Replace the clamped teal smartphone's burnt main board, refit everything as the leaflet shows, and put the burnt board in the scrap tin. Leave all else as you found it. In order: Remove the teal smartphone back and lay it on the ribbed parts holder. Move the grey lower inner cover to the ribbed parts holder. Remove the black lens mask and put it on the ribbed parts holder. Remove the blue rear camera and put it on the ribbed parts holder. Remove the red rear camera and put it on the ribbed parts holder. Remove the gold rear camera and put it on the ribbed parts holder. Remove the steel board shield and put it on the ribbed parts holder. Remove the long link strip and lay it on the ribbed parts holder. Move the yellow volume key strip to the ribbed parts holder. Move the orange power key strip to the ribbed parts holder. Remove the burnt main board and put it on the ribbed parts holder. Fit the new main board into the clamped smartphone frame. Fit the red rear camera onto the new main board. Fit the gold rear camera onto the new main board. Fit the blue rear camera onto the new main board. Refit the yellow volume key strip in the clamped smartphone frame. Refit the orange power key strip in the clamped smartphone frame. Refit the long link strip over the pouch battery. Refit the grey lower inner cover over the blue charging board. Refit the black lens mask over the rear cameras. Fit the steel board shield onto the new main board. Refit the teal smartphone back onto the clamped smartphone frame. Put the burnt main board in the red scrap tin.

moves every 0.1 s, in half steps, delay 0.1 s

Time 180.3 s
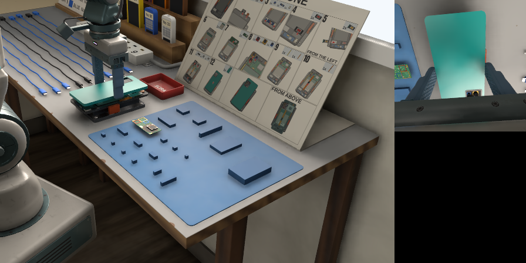C531 R454619492500600500437500578075e417511429

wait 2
R501506502
R501512502501502502500
R500514500
R500512500
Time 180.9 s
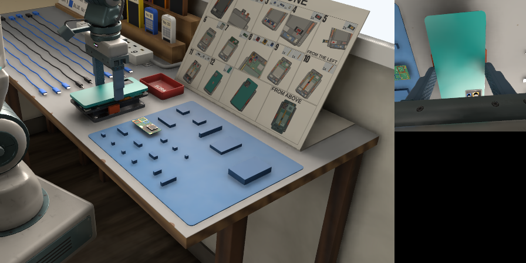C531 R454620492500600500438500579075e418511429

R500510500
R500510500
R500514500
R500520500
